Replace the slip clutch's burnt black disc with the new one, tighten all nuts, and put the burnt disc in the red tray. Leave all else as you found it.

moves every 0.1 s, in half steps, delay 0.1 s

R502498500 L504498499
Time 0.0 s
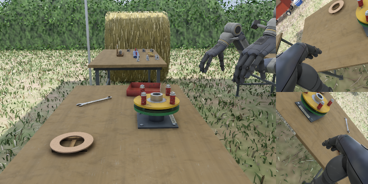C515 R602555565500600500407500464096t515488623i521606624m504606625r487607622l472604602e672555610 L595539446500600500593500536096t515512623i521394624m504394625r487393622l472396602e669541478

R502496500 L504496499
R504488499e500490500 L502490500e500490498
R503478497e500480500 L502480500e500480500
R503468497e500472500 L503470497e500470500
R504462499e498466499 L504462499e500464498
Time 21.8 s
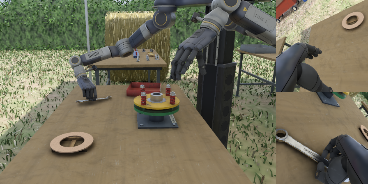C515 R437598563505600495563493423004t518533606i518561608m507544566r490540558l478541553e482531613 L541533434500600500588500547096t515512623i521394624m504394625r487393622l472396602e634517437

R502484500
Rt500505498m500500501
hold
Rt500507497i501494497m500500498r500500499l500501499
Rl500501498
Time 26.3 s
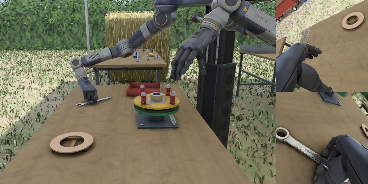C515 R437601564505600495562493422015t517526606i517568608m507544574r490540566l479539559e482531612 L541533434500600500588500547096t515512623i521394624m504394625r487393622l472396602e634517438

Rt500505501i501495500
hold
Rt500504500i500495499
Ri500495500
Rt500501500i500495500
Rt500502501i500499500
Rt501500500i500499499
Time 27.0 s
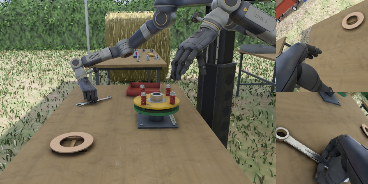C515 R437601564505600495562493422007t517531606i518560608m507544574r490540566l479539559e482532612 L541533434500600500588500547096t515512623i521394624m504394625r487393622l472396602e634517437

R502502501t501503499i501496498m500500498r500500498l500500499
Rt501505498i501493497m500500497r500500497l500500497
Rm500500497r500500497l501500497
R502498501t500506498i501492497m500500497r500500497
R502492501m500500497r500500497l501501498
R502484501m500500497r500500497l500500498
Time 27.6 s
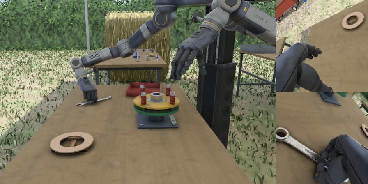C515 R438601564505600495562493422004t518532606i518560608m507544570r490540562l479539556e482532612 L541533434500600500588500547096t515512623i521394624m504394625r487393622l472396602e634517437

R500480502t500503498i501495497m500500497r500500497l500500498
R500480502
R502478500r500502499l500501499
R504478499
R502480501
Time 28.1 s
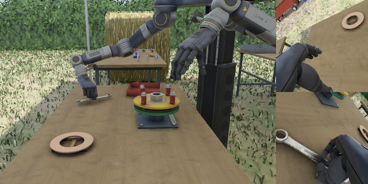C515 R437596564505600495562493422004t518533606i518560608m507544566r490541559l479540553e483531614 L541533434500600500588500547096t515512623i521394624m504394625r487393622l472396602e634517437

R502484501
R502490501
Ri501495498m500500501r500500501l500500501
hold
hold
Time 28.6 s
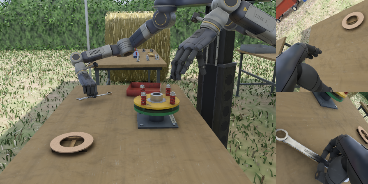C515 R438594564505600495562493422004t518533606i518560608m507544567r490542559l478540554e483530615 L541533434500600500588500547096t515512623i521394624m504394625r487393622l472396602e634517437

R502472500e496486509
R502442500t500503498i501494497m500500499r500500499
R502420501
R502408501t500505497i501493496m500501498r499501498l500501498
R502400501e490464519
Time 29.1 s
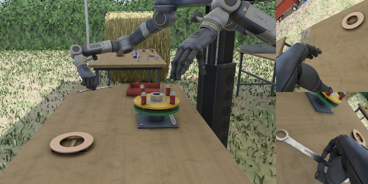C515 R438581564505600495562493422004t518533606i518560609m507544566r490542559l478541554e482527619 L541533434500600500588500547096t515512623i521394624m504394625r487393622l472396602e634517438

R502400500i501492496m500501498r500501498l500501498e488458517
R502400500e486460512
R502404500e487462507
R502420501e489468505
R502442501e490474502
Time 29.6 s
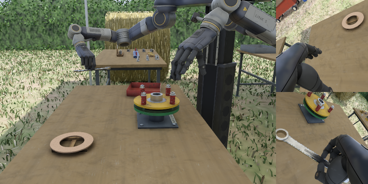C515 R438554564504600495562493422005t518533606i518560609m507545564r490543557l478542552e480516623 L541533434500600500588500547096t515512623i521394624m504394625r487393622l472396602e634517437

R502468501
Rm500500499r499501499l500500499
hold
hold
R502498500
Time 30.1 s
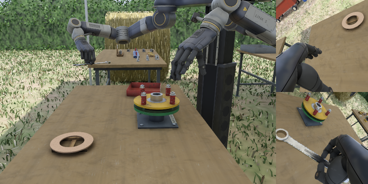C515 R438548564505600495562493422005t518533606i518560609m507545563r489544556l478542551e479513624 L541533434500600500588500547096t515512623i521394624m504394625r487393622l472396602e634517437

B500501499
B500504493
B501510482
B502518469
B503525457
B504531446
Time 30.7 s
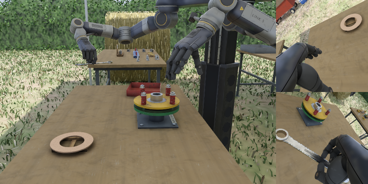C515 R440549568505600494558493419005t518533606i518560609m507545563r489544556l478542551e485513626 L537532433500600499591500542096t515512623i521394624m504394625r487393622l472396602e630517431

B505536438
B506540432
B506542428
B506542426
B506541427
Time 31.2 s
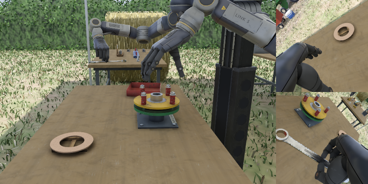C515 R458548584503600494537493407005t518533606i518560609m507545563r489544556l478542551e514513629 L519533429500600500598500519096t515512623i521394624m504394625r487393622l472396602e608517406

B506540431
B506537436
B505532444
B504527453
B502520464
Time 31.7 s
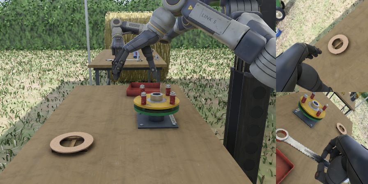C515 R479548596501600493512493401005t518533606i518560609m507545563r489544556l478542551e545513625 L498533431500600500600500493096t515512623i521394624m504394625r487393622l472396602e579517385

B501513477
B500506490
hold
hold
hold
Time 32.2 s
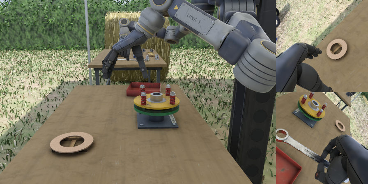C515 R486548598501600493504493400005t518533606i518560609m507545563r489544556l478542551e554513623 L493533432500600500599500485096t515512623i521394624m504394625r487393622l472396602e570517380

hold
hold
Lt500497501i500503501m500504500r500504500l500503501
Lt499489501i501501500m500515501r500511502l500512506
Lt498478503i501515504m499515501r499515503l496513506
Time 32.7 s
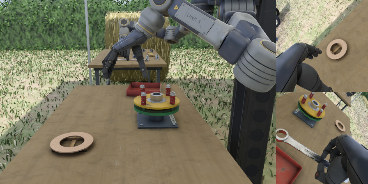C515 R486548598501600493504493400005t518533606i518560609m507545563r489544556l478542551e554513623 L493533433500600500599500485096t515511623i521395624m504395625r488394622l472397603e570517381

Lt499473502i501515503m499514500r496515502l497513505
Lt501474499i500515502m500512500r497515501l498514504
Lt502481498i500513501m500511500r499515500l498514503
Li499514500m500510500r501515499l499514502
Li499512500m500510500r501514498l501513501
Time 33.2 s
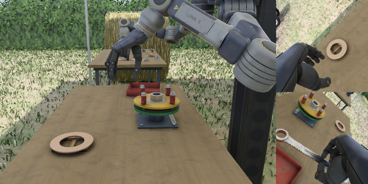C515 R486548599501600493504493400005t518533606i518560609m507545563r489544556l478542551e554513623 L493533433500600500599500485044t515476625i522415628m503418626r484419624l468419611e570517381

Lt500499500i500508499m501510500r502514497l504512500
Li500505499m501510499r502514496l505512499
Li500504499r502513495l505512498
Li500504498r502513494l504512497
R502498493 L502500501500496498500r502512494l504511497
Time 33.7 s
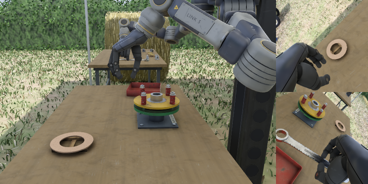C515 R486548599501600493504493400005t518533606i518560609m507545563r489544556l478542551e554513623 L493533433500600500599500485026t515472624i521430627m504433625r487442619l473440611e570517381

R501498469 L499502515500480482500i500503499r501512493l504511496
R500498440 L495506530500462465500r501511492l505511495
R498498416e494516491 L491510539501450454500r502511492l505510494e383432516
R498500400e489516490 L491512541507446451500r501510491l504510494e400410520
R501498393e482516486 L493510541511446452500r501509491l504509493e422402519
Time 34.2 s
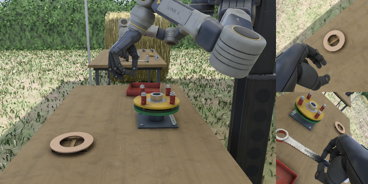C515 R485548587501600493504493400005t518533606i518560609m507545563r489544556l478542551e553516621 L492534438523597503597477510023t515472624i521434626m504434625r490461607l479458604e552507382

R502496390500502500500e475514483 L496510536517444453500r501508490l503507494e442420522
R502496390e469512481 L498512535522442456500r501508490l503504496e458460523
R500498391e464510478 L496512536527444458500r501507489l503502496e469504518
R498498391e459506475 L498514535532446461500r501505491l503501497e480536511
R498498391499500502500e454504472 L500516535537444464500r501503493l503500497e499552504
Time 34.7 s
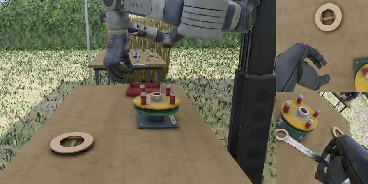C515 R484548557501600494504494400005t518533606i518560609m507545563r489544556l478542551e546519617 L492537451552575540560434545023t515472624i521434626m504434625r491475592l481470595e537492388

R500498391e451502469 L502516534540444470500r500501494l503500497e516560498
R503496392e448500463 L504514534541444474500r500500495l503500497
R501496393500502500500e445496460 L507516535544446479500r500500495l503500497
R499498393e444496454 L508518541547446482500r500500495l503500496
R499498393e444494448 L507520554549446488500r500500495l503500496e571610512
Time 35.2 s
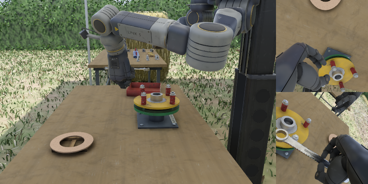C515 R483548527501600494503494400005t518533606i518560609m507545563r489544556l478542551e532519608 L491540463535536586514407533023t515472624i521434626m504434625r492476583l482472589e544510387

R500498397e446490445 L508522566546450493500r500499495l503500496e573614528
R500498416e457492451 L506522575532462496500r499499496l502500496e549586533
R499498438499502502500e470494460 L502522578518478500500r499499496l502500496e516554531
R500498467t499505497i502492495 L501520572508490500500r499499496l502500496e492528525
L500516560r500498496l503500496
